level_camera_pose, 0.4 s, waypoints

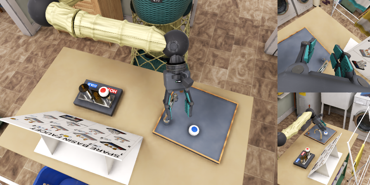R 94 664 294, 6 77 -64, -100 0 -10, 56. Camera 834, -6 87 49, 100 7 0
R523666323506577436400500490056

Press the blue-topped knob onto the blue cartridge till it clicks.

R541686316510576436401500485056
